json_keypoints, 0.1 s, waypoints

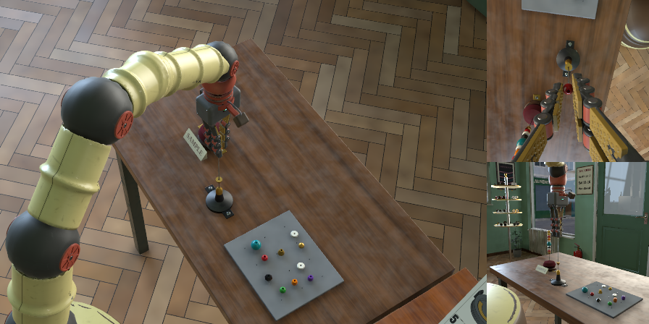R 643 59 246, 0 0 -100, -97 23 0, 13. Camera -192 -575 1602, 49 33 -81, 58 -82 2
{"arm": {"points": [643.6, 58.5, 365.9, 659.1, 54.8, 245.8, 627.2, 62.4, 245.9]}}

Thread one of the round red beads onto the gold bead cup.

{"arm": {"points": [644.4, 58.0, 315.0, 653.0, 55.9, 194.9, 633.4, 60.4, 195.1]}}
